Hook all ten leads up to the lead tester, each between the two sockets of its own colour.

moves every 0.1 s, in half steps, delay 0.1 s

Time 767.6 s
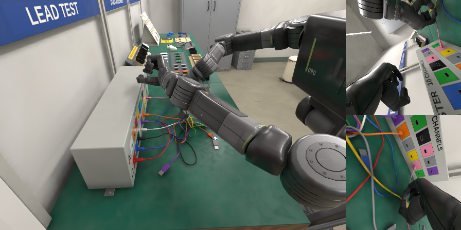C534 R504606440496590544400500491000t517538607i519552608m506544568r490542560l478541554e565557492 L469555396407505536466522408010t517471606i517435608m506457575r490460566l479461560e557563298

R506506506 L493490504505508509500e508532539
R511502503 Le504514520
R515502500
R514502498
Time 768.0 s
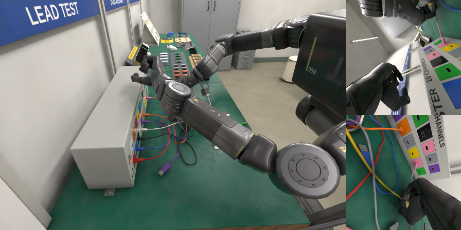C534 R505607441497590544400500492000t517538607i519552608m506544568r490542560l478541554e567557493 L467554397409498542459522412010t517471606i517435608m506457575r490460566l479461560e559571307

hold
hold
Ri501495497m500500499
Rt501505498i501494497r499500499l500500499
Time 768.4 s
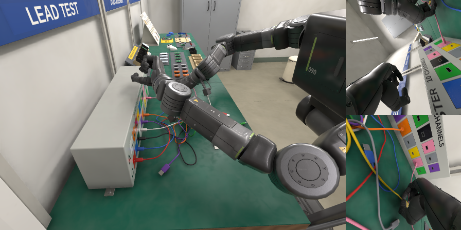C534 R506607441496590544400500492000t517538606i519552608m506544568r490542560l478541554e567557493 L467554397409498542459523412010t517471606i517435608m506457575r490460566l479461560e559572307

Rm500501498r499500498l500500498
Rt501506497i501493496m500501498r500501497l500501498
Rm500500497
Rm500500498r500501498l500501499
